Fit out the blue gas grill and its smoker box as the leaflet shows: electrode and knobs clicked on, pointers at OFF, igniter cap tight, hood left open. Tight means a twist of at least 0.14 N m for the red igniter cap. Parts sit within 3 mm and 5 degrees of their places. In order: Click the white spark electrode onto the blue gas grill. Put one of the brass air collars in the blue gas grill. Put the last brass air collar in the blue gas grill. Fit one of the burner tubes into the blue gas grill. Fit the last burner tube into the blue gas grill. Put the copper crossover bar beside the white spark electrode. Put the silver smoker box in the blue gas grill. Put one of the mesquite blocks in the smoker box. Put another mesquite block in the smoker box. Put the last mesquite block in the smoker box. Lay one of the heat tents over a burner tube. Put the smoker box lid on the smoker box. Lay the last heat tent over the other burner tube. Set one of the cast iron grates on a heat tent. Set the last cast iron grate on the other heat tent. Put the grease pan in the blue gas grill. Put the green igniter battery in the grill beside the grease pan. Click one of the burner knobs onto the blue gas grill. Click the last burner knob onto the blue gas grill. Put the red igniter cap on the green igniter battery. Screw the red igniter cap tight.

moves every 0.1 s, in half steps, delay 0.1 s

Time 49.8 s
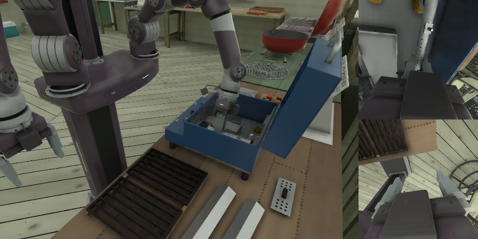C534 R414599339500600500448500415094e414480371 L536625406480593469451463421019e517512445

L500516502
L500516502
L500510502
L500502502500500500500
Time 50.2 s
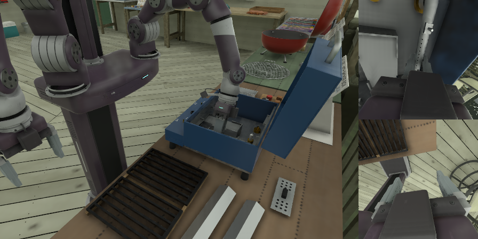C534 R414599339500600500448500415094e414480371 L536628406480593468452462421019e518515444

hold
hold
hold
L500498502500500500521
hold
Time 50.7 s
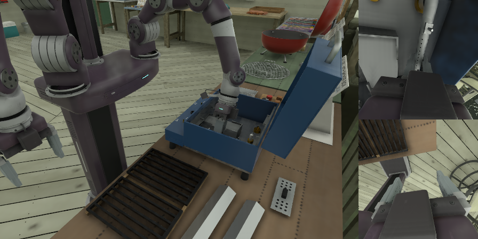C534 R414599339500600500448500415094e414480371 L536629406480593468452462421019e518516444

hold
hold
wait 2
L498488502500500500504
L498478500
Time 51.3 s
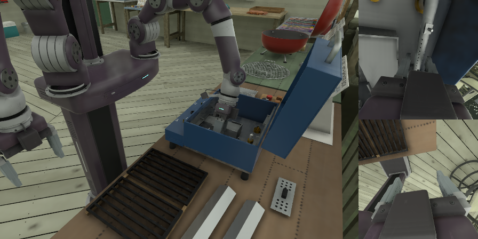C534 R414599339500600500448500415094e414480371 L536629406480593468452462421040e518516444

L500466500
L500456508
L509442532502500498500
L518434559506500496500
